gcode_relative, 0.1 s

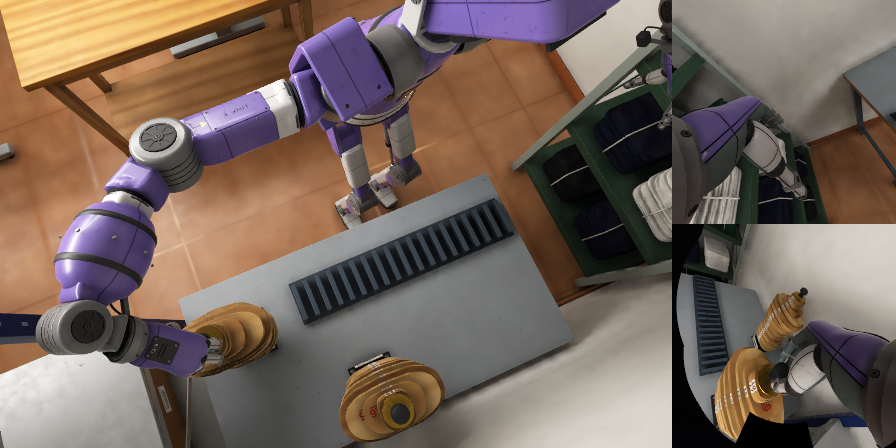R 276 -633 431, 1 0 -100, 82 57 0, 23, tips 17 26 124, 23 64 125, 6 65 125, -10 40 64. L 366 427 323, 0 0 -100, -100 0 0, 96, tips 15 12 123, 21 -106 124, 4 -106 125, -13 -107 122. Base. Camera 383 -423 1187, -20 13 -97, 55 83 0

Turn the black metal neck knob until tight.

T1 G91 G1 X-0.1 Y-0.5 Z-0.3 A0.0 B-0.1 C-11.7 S7.6
T1 M100 (thumb) -0.5 -1.3 0.8
T1 M100 (ring) 0.0 0.0 -1.2
